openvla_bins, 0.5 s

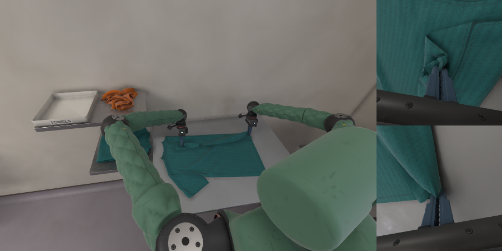R 474 52 1347, 2 89 46, -4 -46 89, 4. L -46 125 1252, 3 93 38, -13 -37 92, 3. Base. Camera 966, 2 -74 -67

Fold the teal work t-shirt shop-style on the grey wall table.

128 127 130 128 128 128 0 127 128 130 128 128 128 0 128 128 128
